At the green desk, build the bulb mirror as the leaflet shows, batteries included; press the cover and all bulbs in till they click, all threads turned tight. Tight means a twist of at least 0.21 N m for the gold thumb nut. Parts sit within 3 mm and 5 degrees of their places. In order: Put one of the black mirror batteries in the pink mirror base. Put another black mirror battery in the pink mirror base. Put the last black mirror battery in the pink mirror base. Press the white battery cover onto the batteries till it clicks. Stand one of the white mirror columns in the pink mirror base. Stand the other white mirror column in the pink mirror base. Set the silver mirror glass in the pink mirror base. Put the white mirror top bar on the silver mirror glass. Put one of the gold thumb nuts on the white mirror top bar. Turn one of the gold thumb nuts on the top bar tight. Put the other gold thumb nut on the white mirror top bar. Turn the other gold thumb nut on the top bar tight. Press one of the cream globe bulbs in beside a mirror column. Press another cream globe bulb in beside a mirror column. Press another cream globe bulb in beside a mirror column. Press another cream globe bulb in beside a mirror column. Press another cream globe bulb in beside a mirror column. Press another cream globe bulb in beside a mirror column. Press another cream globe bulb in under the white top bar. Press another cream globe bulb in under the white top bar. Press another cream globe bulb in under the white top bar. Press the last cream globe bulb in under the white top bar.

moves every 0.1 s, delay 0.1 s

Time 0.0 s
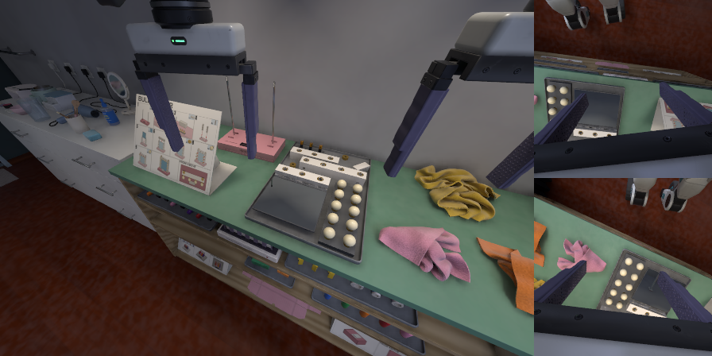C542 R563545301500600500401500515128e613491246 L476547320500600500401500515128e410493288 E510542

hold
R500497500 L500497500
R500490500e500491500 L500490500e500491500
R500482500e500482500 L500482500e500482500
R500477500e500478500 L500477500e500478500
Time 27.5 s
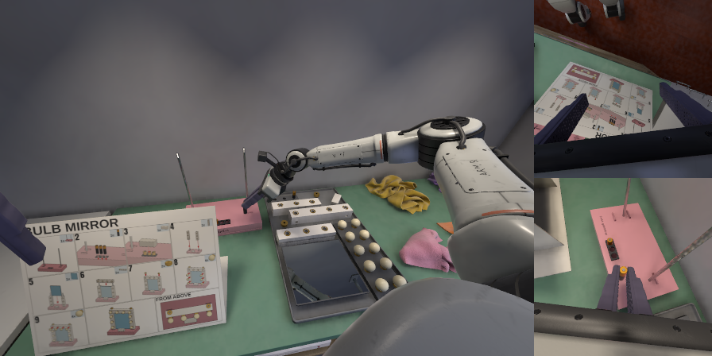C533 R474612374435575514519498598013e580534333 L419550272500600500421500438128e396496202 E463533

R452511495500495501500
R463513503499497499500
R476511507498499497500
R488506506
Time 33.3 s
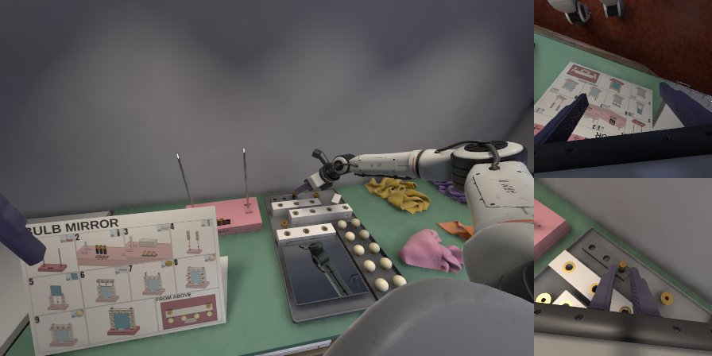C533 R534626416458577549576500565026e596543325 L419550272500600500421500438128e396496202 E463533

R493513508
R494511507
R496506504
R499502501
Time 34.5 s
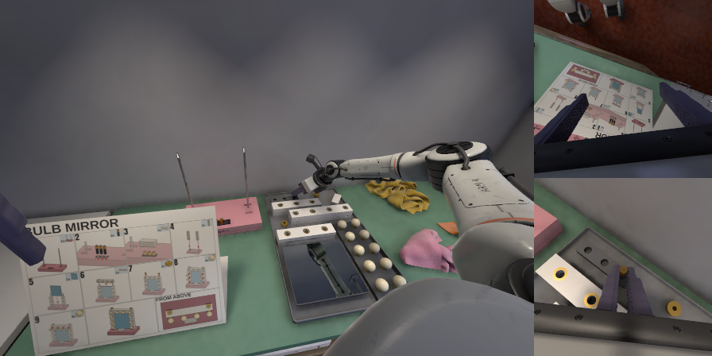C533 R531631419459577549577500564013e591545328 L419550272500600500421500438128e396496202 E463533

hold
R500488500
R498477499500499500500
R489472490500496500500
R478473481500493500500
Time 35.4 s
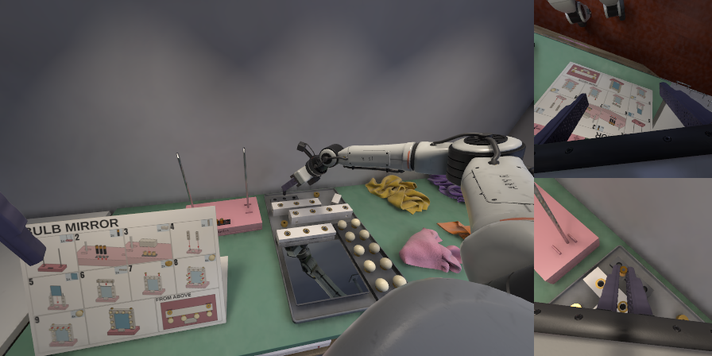C533 R514613405452576543565498576013e597539325 L419550272500600500421500438128e396496202 E463533

R458486467500489499500e493491504
R456490468499488498500
R454496470499487498500
R452501472499486498500
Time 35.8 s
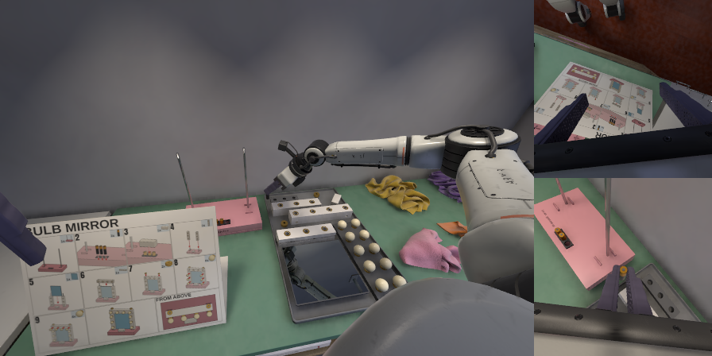C533 R495609391447578534550497586013e591536328 L419551272500600500421500438128e396496202 E463533

R451506475499485499500
R451511477498484500500e465499516
R452514479498483501500
R455516481499484502500
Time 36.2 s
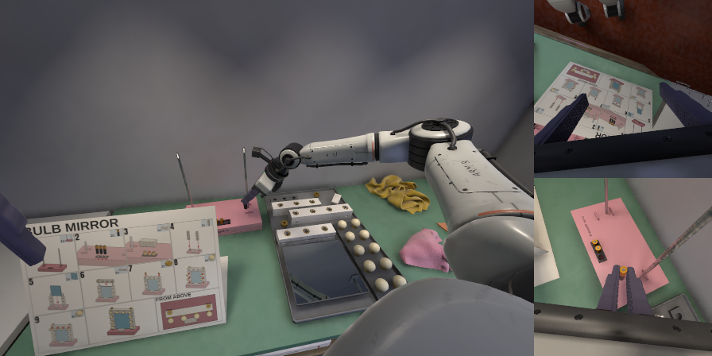C533 R472613379441579516525499597013e577536335 L419550272500600500421500438128e396496202 E463533

R464515484499487503500
R475511489500491504500
R487505494500495503500
hold
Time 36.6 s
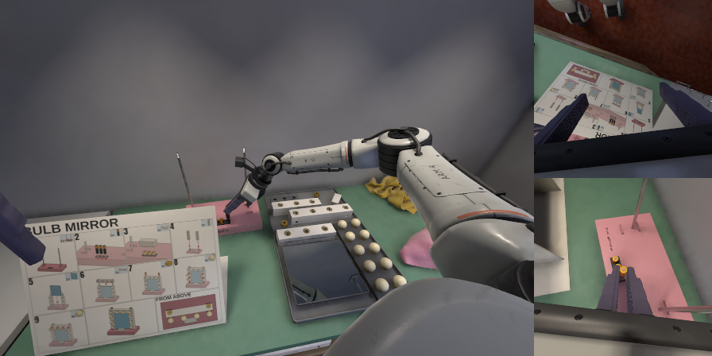C533 R462618375436577509514500599013e568541337 L419550272500600500421500438128e396496202 E463533

hold
hold
R501505500
R502510500
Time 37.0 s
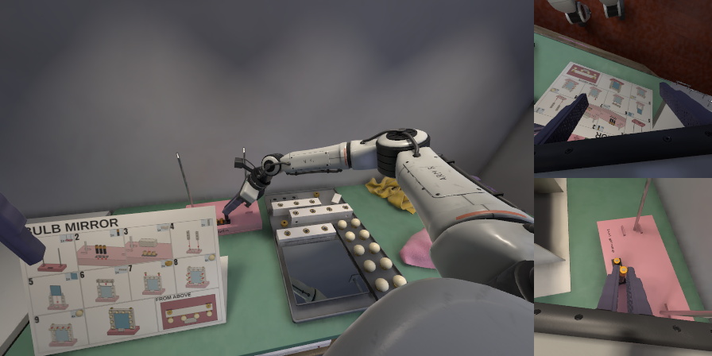C533 R463619375436577509514500599013e569542337 L419550272500600500421500438128e396496202 E463533

R501512500
R500510500501501500500
R500506500
hold
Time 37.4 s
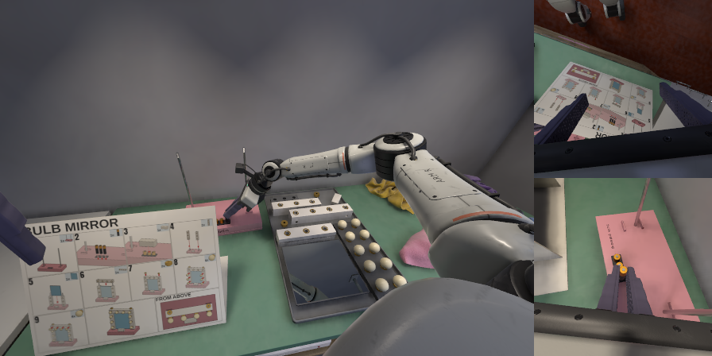C533 R463622375436576510515499599013e568543337 L419550272500600500421500438128e396496202 E463533

hold
R501509500
R501517500
R501517500
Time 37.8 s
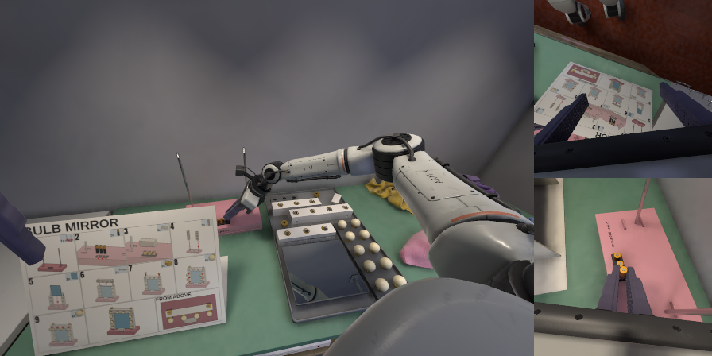C533 R463626375436576510514500599013e568546337 L419550272500600500421500438128e396496202 E463533

R500512501
R500507501
hold
R501502500
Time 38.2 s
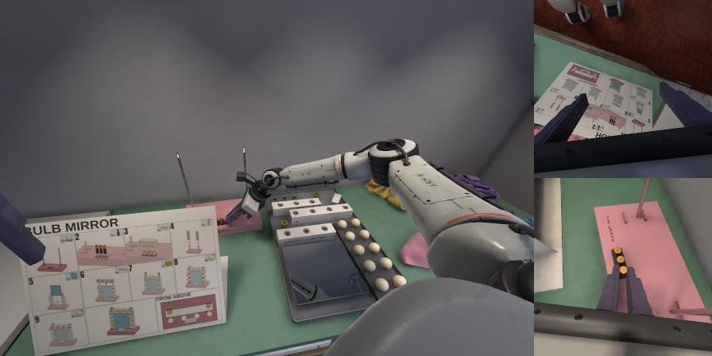C533 R463629375436576510514499599013e567547337 L419550272500600500421500438128e396496202 E463533

hold
R501502500499500500510
hold
R501502500500500499500
hold
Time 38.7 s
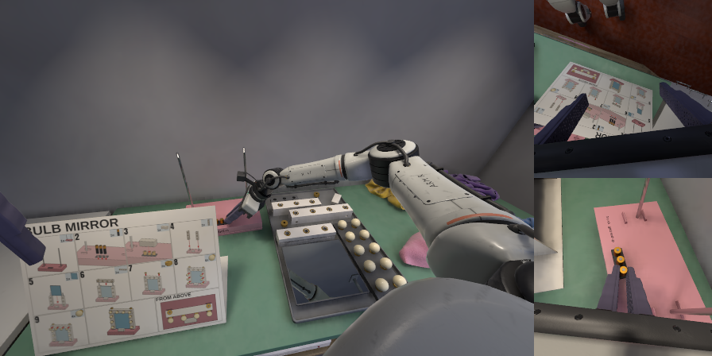C533 R463630375436577509515500599023e567547337 L419550272500600500421500438128e396496202 E463533

R500497500
R507489499
R516482499500501500519
R526482502499506500500
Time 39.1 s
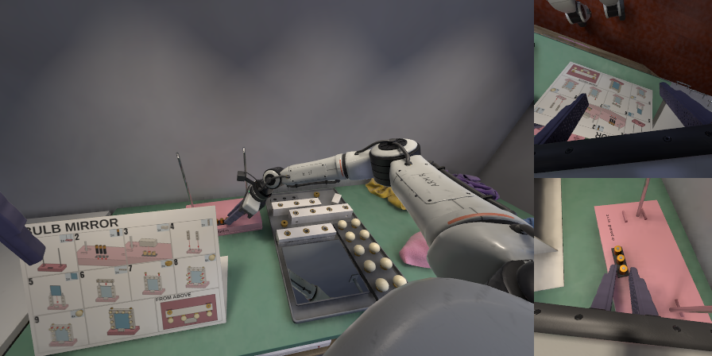C533 R465627375436577510515500599033e571545336 L419550272500600500421500438128e396496202 E463533

R532486507498511499500e525483493 Le500500501
R534491512497515498500
R534494513496517498500
R534497513496518498500
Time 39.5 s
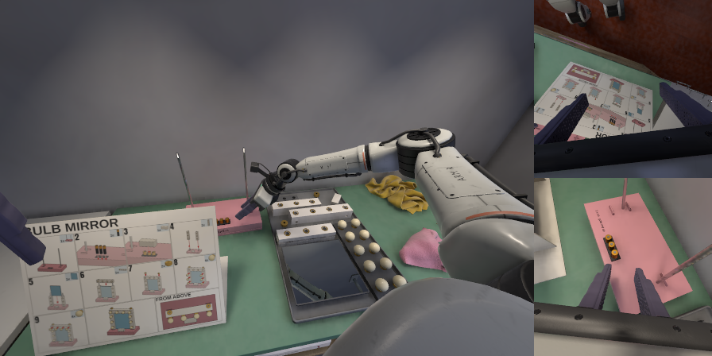C533 R481621379441578520536503593042e581539333 L419550272500600500421500438128e396496202 E463533

R534497513496518498500
R535498513496518498500
R535498514496518498500
R535498514497518498500
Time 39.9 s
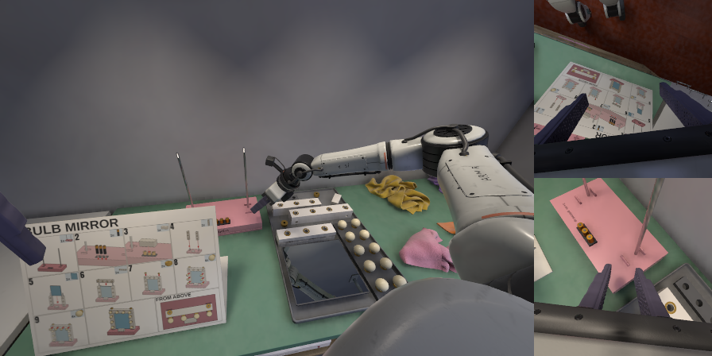C533 R494620384449581529557506582042e589537329 L419550272500600500421500438128e396496202 E463533

R535499513497518498500
R535500512497517498500
R535500512496517498500
R535500513496518498500
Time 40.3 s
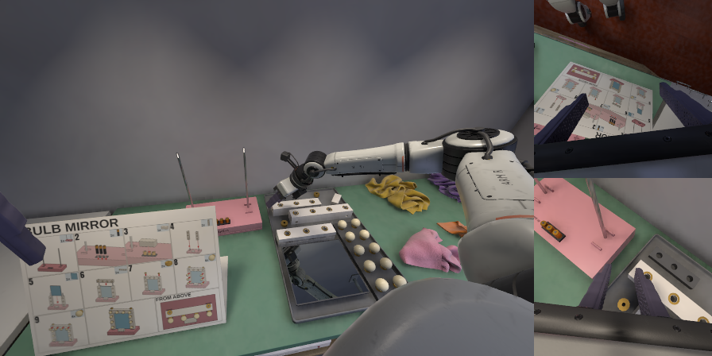C533 R509620390460584537576508564042e596538325 L419550272500600500421500438128e396496202 E463533

R535501513497518498500
R535502512497518498500
R536502512497518498500
R536502512497518498500
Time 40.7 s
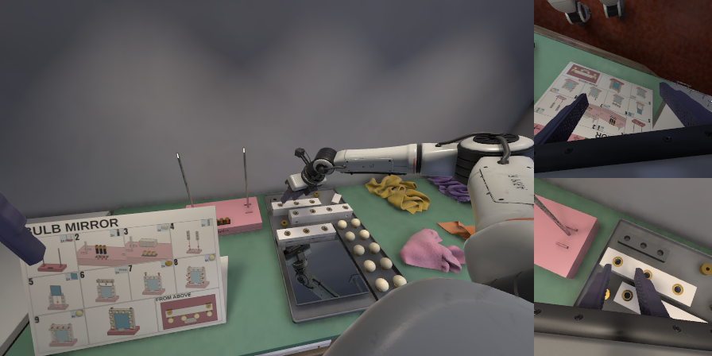C533 R526620397475587542592509537042e599539323 L419550272500600500421500438128e396496202 E463533

R536503512496518498500
R535503511496517498500
R535504511497517498500
R536504511497518498500
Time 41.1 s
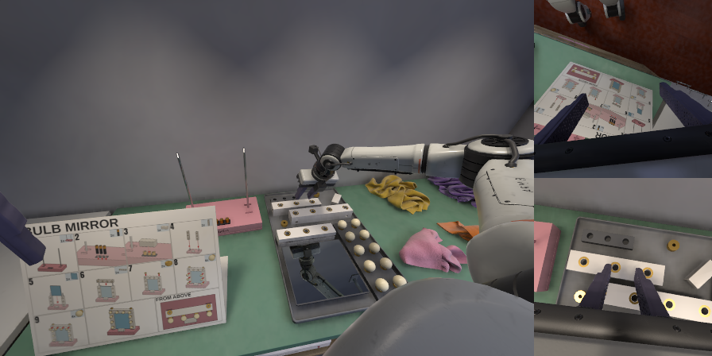C533 R540621401486589542599508515042e601540322 L419550272500600500421500438128e396496202 E463533

R536505511497518498500
R535505510497518498500
R534505510497518498500
R535506510496518498500
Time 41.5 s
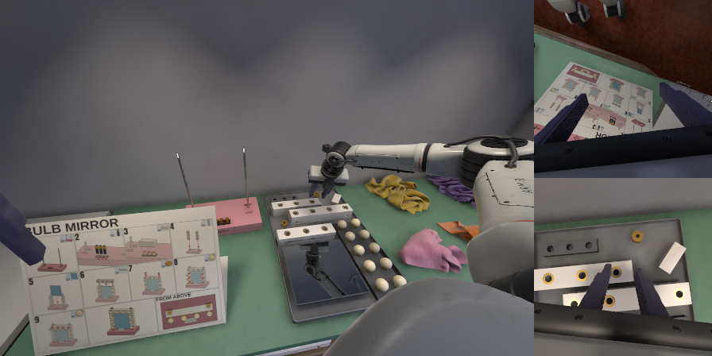C533 R558623406502592539598505483042e600540322 L419550272500600500421500438128e396496202 E463533

R535507510496518498500
R535507510497517498500e490497506
R533506509497516498500
R527504508498514498500
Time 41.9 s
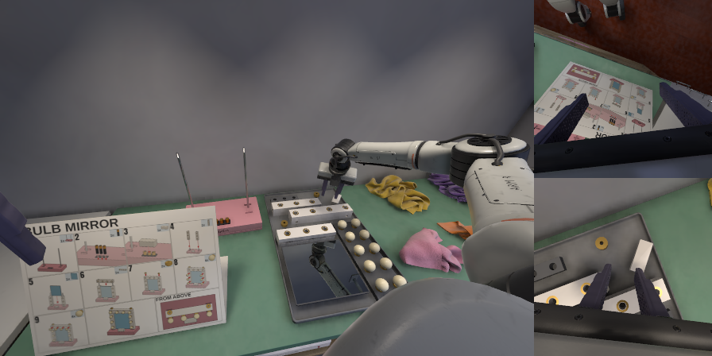C533 R573626411513594532591501458042e596539325 L419550272500600500421500438128e396496202 E463533

R519504505498510499500
R509503503
R503501501500501499500
hold
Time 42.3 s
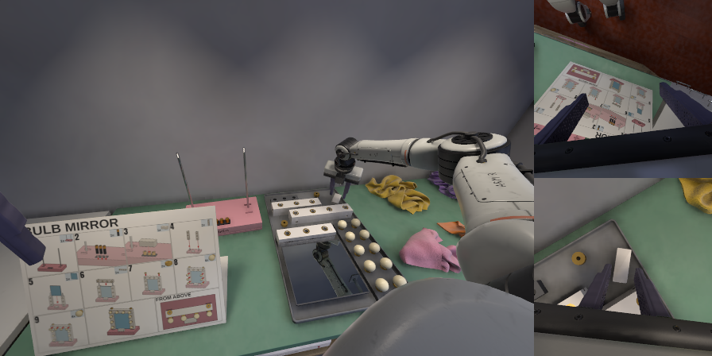C533 R578628412517594529587500450042e593540327 L419550272500600500421500438128e396496202 E463533

hold
R500507502
R501515505501501501500
R501518506
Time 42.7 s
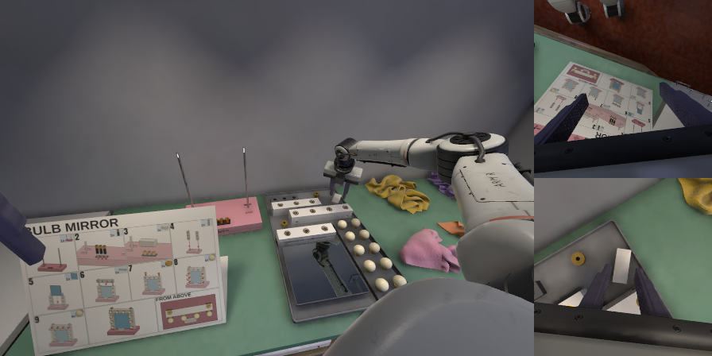C533 R578630413517594529587500450042e592541328 L419550272500600500421500438128e396496202 E463533

R502516505
R502514504
R502513504
R501508503
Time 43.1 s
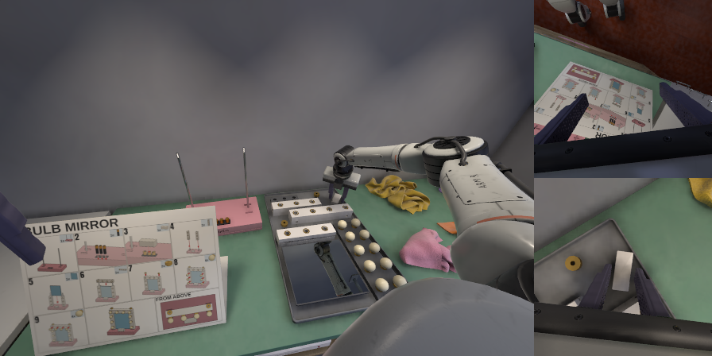C533 R579637415517594530586501449042e588544330 L419550272500600500421500438128e396496202 E463533

R501503501
hold
R500500500500500500460
R500500500500500500460
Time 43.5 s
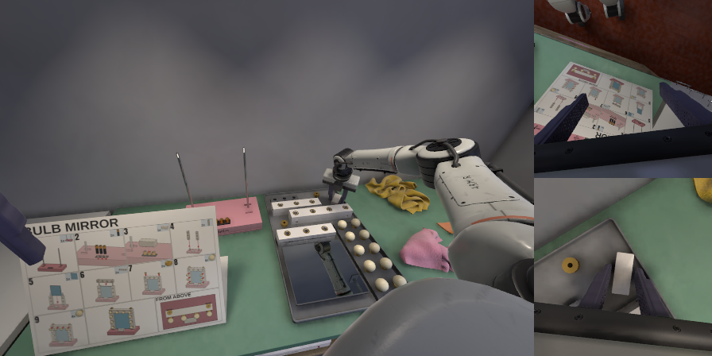C533 R579638416517594530586501449042e588544330 L419550272500600500421500438128e396496202 E463533

R500500500500500500460
R500499500500500500467
hold
hold
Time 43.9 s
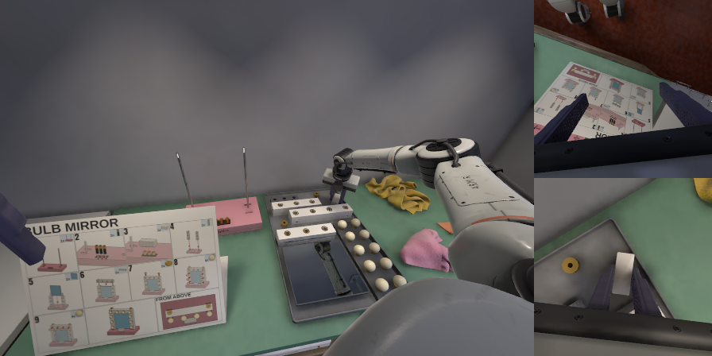C533 R579638416517594530586500449028e588544330 L419550272500600500421500438128e396496202 E463533

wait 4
R500489500
R499477500500499500500
R495469502501496498500
R490466503502492497500
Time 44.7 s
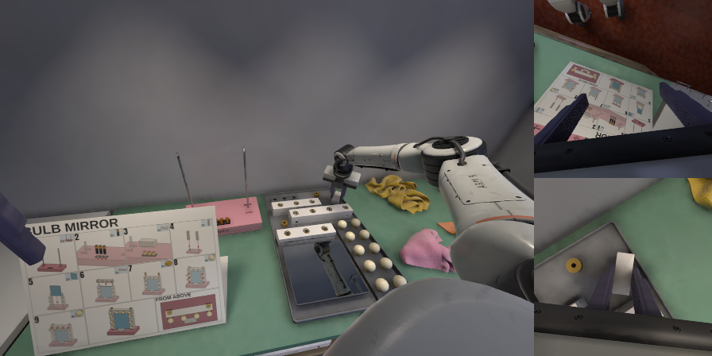C533 R579631416517594530587500451028e591541328 L419550272500600500421500438128e396496202 E463533

R482463504503488496500
R478462502504485496500
R474462498503483496500e509489493
R471463494503482497500e509491494
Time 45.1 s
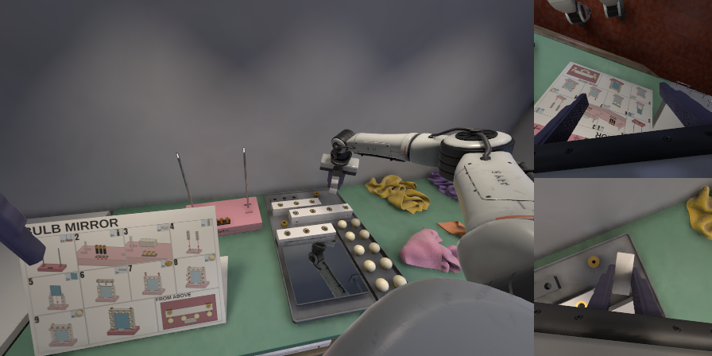C533 R570615417515591538595497468028e595537326 L419550272500600500421500438128e396496202 E463533

R468465491502482497500e508492493
R467467488502482497500
R465468485502482498500
R463469482501482499500
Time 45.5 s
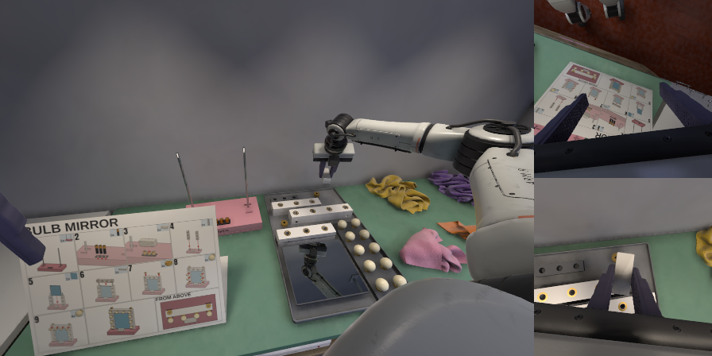C533 R554598411507588546600493499028e599534323 L419550272500600500421500438128e396496202 E463533

R462472480500482498500
R460473479500482498500
R457475477500482499500
R457477475500482499500
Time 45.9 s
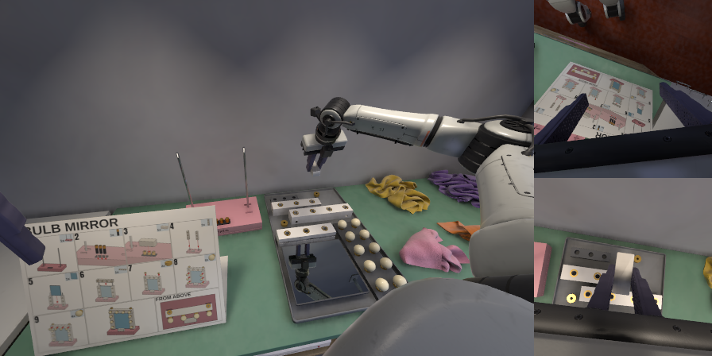C533 R537586402496588547596491526028e598532323 L419550272500600500421500438128e396496202 E463533

R456480475500482498500e492489504
R455482475500482498500e488486506
R454485474500482499500e486487507
R453487474499482499500e484489508
